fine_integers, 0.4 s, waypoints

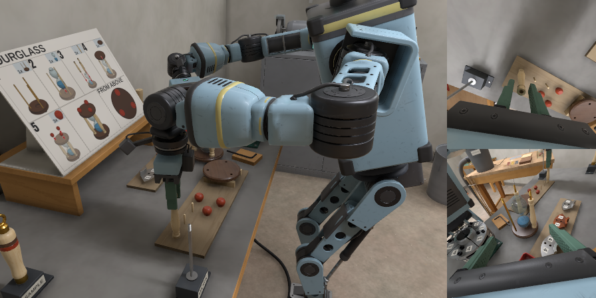R 514 17 131, -51 72 -47, 81 58 0, 110. L 420 516 117, 1 0 -100, 15 -99 0, 30. Base. Camera 198 1089 559, 17 -87 -47, -98 -20 1
51426,1717,13080,-9702,-18802,-5798,10966,41957,51559,11696,-31316,-2311,-167,3042,0,0,0

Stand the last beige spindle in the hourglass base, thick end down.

51424,1716,13078,-9702,-18801,-5798,10966,41953,51565,11721,-31316,-2313,-171,842,0,-18,-1
